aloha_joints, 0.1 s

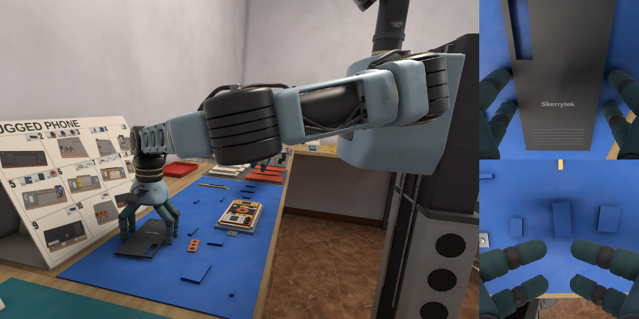R joints 95 75 -110 143 -116 75 -17, 363 -228 86, 26 -1 -97, -2 -100 0, 17, tips 19 -17 109, 19 17 109, -19 17 110, -19 -18 109. L joints 74 34 -89 74 -100 79 48, 550 190 13, 0 0 -100, 99 11 0, 90, tips 19 53 131, 19 -53 131, -19 -53 131, -19 53 131. Torso joints 656. Base. Camera 238 708 326, 20 -96 -21, -97 -21 6
[1.300, 0.593, -1.552, 1.295, -1.754, 1.378, 0.830, 0.81, 0.019, 0.053, 0.131, 0.019, -0.053, 0.131, -0.019, -0.053, 0.131, -0.019, 0.053, 0.131, 1.651, 1.308, -1.916, 2.491, -2.032, 1.308, -0.293, 0.16, 0.019, -0.017, 0.109, 0.019, 0.017, 0.109, -0.019, 0.017, 0.110, -0.019, -0.018, 0.109, 0.656, 0.000, 0.000, 0.000]

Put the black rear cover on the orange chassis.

[1.292, 0.586, -1.555, 1.281, -1.756, 1.371, 0.824, 0.79, 0.019, 0.050, 0.131, 0.019, -0.050, 0.131, -0.019, -0.050, 0.131, -0.019, 0.050, 0.131, 1.651, 1.305, -1.916, 2.486, -2.030, 1.307, -0.295, 0.16, 0.019, -0.017, 0.109, 0.019, 0.017, 0.109, -0.019, 0.018, 0.110, -0.019, -0.018, 0.109, 0.656, 0.000, 0.000, 0.000]
